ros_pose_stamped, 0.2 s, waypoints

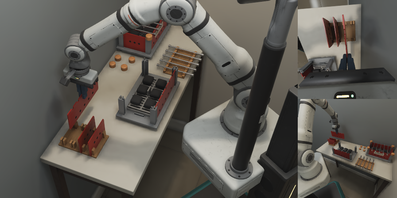R 459 423 181, 3 2 -100, 84 55 4, 3. Base. Camera -520 819 1271, 56 -39 -73, -57 -82 0
pose: {position: {x: 0.4594, y: 0.4231, z: 0.1810}, orientation: {x: 0.476, y: 0.879, z: 0.016, w: 0.008}}
gripper: {position: 0.0029}
base: {forward: 0.0000, left: 0.0000, turn_left: 0.000}

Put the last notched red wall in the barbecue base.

pose: {position: {x: 0.4707, y: 0.3325, z: 0.2092}, orientation: {x: 0.479, y: 0.878, z: 0.017, w: 0.009}}
gripper: {position: 0.0000}
base: {forward: -0.0011, left: 0.0000, turn_left: 0.000}
